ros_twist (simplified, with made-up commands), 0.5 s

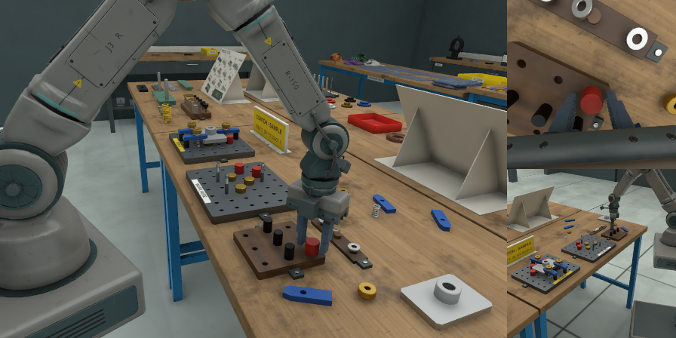R 485 -230 42, 0 0 -100, 16 -99 0, 40. Base. Camera -43 -583 460, 65 65 -39, 72 -70 3

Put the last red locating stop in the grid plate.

twist: {linear: {x: 0.000, y: 0.000, z: 0.001}, angular: {x: 0.00, y: 0.01, z: 0.00}}
gripper: {position: 0.000}
cmd_vel: {linear: {x: 0.000, y: 0.000}, angular: {z: 0.000}}
